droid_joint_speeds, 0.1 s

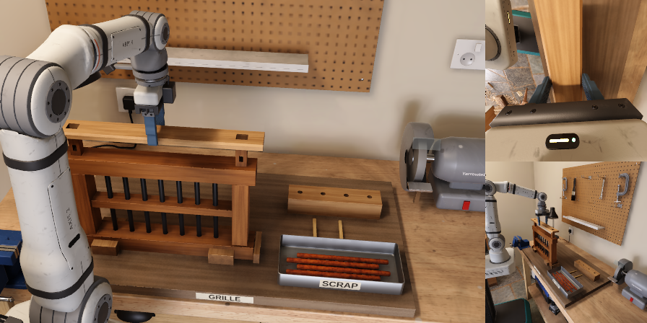R joints -2 -4 108 0 76 79, 439 15 360, 0 0 -100, 97 23 0, 58. Torso joints 546. Camera -455 -477 1001, 77 26 -58, 32 -95 1

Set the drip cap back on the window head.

[-0.01, 0.01, 0.10, 0.00, -0.10, 0.01, 0.57, 0.000]
